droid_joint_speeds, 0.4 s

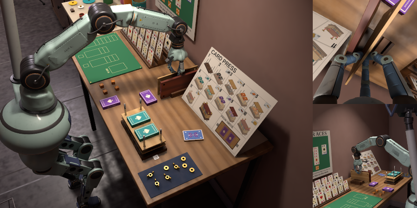R joints 9 42 61 -6 67 -96, 608 -126 106, -1 -12 -99, 1 99 -12, 2, tips 0 -12 146, 7 4 145, -4 4 146. Torso joints 227. Base. Camera -28 -1146 1079, 32 63 -71, 89 -45 0

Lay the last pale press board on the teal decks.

[0.00, -0.05, -0.03, 0.00, 0.08, -0.01, 0.76, 0.000, 0.021, -0.018, -0.022, -0.013, -0.030, 0.020, -0.014, -0.032, 0.000, 0.000, 0.000, 0.000]
